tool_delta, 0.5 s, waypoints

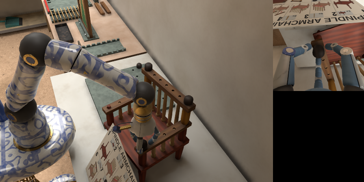R 16 782 555, 0 100 -1, 23 1 97, 44, tips 0 -30 147, 26 15 147, -26 15 146. Base. Camera 1064, 0 68 73, 100 1 0

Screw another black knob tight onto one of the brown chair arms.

R500500500500500375493t500502501i497499500m502499500 B500500500
